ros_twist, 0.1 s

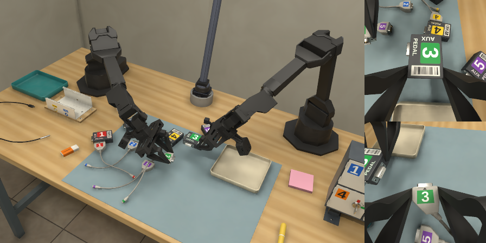R 450 26 73, -6 64 -77, 99 10 1, 39. L 342 109 72, -6 -55 -83, -99 14 -2, 49. Camera 1156 304 828, -74 -25 -62, -35 94 4

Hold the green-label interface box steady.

right_twist: {linear: {x: -0.193, y: -0.082, z: 0.083}, angular: {x: -0.19, y: 0.04, z: 0.36}}
right_gripper: {position: 0.029}
left_twist: {linear: {x: -0.087, y: -0.053, z: 0.038}, angular: {x: -0.08, y: -0.08, z: -0.69}}
left_gripper: {position: 0.039}
